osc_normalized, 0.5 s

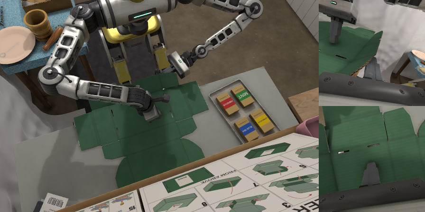R 451 -70 819, 2 37 -93, 100 -4 1, 0. L 296 1 832, 14 -97 -21, -99 -14 0, 0. Base. Camera 859 -235 1821, -39 17 -90, 37 93 1

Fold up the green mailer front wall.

[0.000, 0.000, 0.000, 0.000, 0.000, 0.000, 1.00, 0.353, -0.076, 0.149, 0.258, 0.023, -0.162, 1.00, 0.000, 0.000, 0.000]
